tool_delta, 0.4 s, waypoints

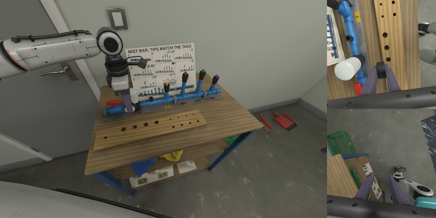R 425 277 90, 0 100 1, -27 1 -96, 45. L -151 348 343, 0 100 -1, 26 -1 -97, 23. Base. Head 11 46. Camera 471, 0 72 69, 100 0 0

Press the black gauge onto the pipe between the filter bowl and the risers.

R500500500500500500500 L586427481501501500477 B500500500
